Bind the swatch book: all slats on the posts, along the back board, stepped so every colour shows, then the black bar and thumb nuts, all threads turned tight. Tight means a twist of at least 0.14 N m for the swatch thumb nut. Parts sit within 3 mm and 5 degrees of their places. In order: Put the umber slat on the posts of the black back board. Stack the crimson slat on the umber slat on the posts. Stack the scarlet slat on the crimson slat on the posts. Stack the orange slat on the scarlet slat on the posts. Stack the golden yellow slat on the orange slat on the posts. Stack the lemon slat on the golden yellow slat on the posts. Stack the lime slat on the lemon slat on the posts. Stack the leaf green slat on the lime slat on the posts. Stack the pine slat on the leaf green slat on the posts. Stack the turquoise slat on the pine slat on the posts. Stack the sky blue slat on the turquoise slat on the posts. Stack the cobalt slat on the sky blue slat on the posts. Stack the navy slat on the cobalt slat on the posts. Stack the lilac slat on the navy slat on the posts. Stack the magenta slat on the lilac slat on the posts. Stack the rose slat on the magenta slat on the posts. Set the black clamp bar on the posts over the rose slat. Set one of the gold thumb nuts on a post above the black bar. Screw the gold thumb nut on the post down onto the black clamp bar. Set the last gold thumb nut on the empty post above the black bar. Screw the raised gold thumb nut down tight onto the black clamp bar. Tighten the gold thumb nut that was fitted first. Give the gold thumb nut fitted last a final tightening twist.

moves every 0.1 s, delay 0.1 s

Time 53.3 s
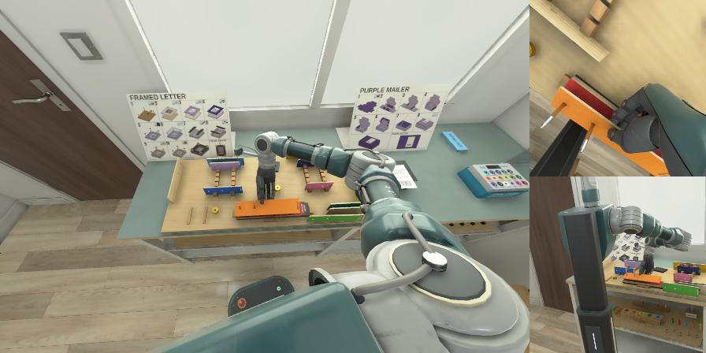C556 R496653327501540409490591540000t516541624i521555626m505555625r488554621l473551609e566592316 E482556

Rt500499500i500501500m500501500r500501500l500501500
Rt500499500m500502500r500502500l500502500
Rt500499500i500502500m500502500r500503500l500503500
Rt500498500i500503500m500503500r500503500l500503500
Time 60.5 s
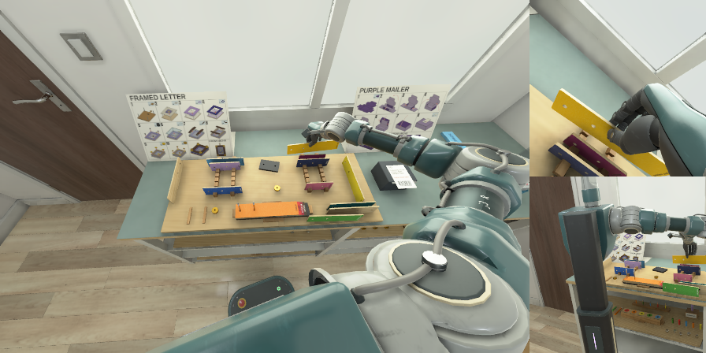C556 R548636389498600507479493598000t515539624i521554626m504553625r488552621l472550609e603568298 E482556

R468492466476499497500e484503518
R465500464474500497500e479505522
R465501464473501497500
R466501464473501498500
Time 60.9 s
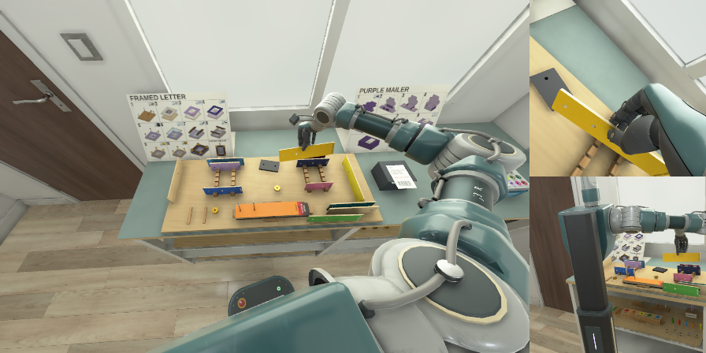C556 R537631375502597474478525594000t515539624i521554626m504553625r488552621l472550609e598567305 E482556

R466503464473501498500
R467504464474501498500
R467504464474501498500
R467504464474501499500
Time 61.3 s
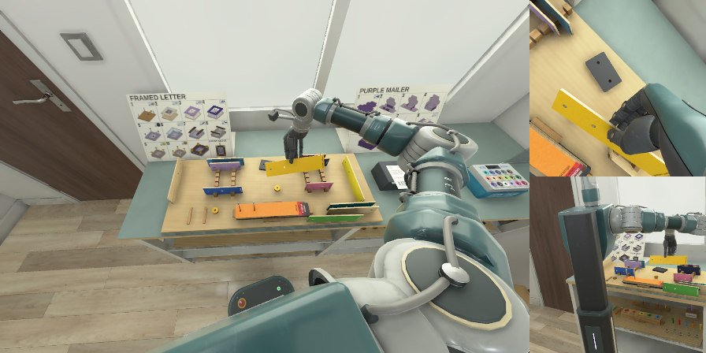C556 R523632359504579439481560578000t515539624i521554626m504553625r488552621l472550609e587571314 E482556

R467504464474501499500t500516494i500490496m500499499r500499499
R467503463474501499500
R468503463474501499500e471514510
R470504465476500500500
